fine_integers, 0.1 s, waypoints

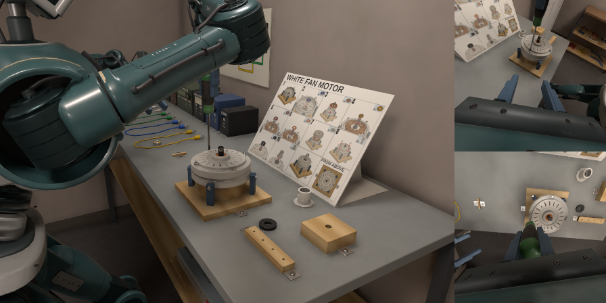R 413 55 265, 0 0 -100, 32 -95 0, 29. L 325 230 194, 33 -77 -55, -92 -40 1, 48. Base. Camera 50 -731 436, 44 82 -36, 88 -47 0
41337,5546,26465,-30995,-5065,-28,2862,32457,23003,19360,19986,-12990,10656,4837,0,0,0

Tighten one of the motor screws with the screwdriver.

41404,5312,26267,-30749,6386,-43,124,32465,23003,19403,19907,-13110,10561,4837,19,-40,0
